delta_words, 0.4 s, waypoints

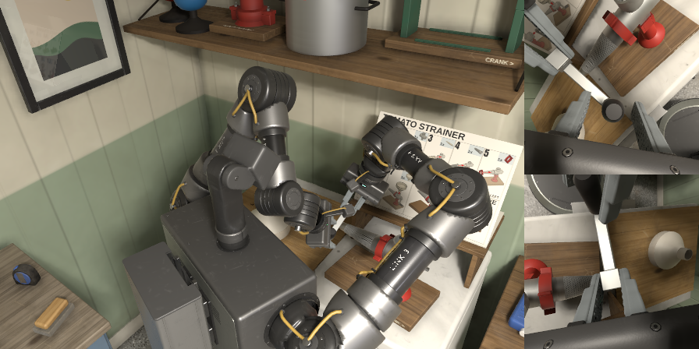R 189 768 944, -34 93 16, -79 -37 48, 22. L 130 787 862, 39 79 48, -13 56 -82, 53. Base. Camera 1076, -4 56 83, 100 6 0

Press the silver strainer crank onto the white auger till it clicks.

R right 11 down 1 near 1 tipaway 0 close 22 L right 0 tipnear 1 cw 1 open 7 B500500500
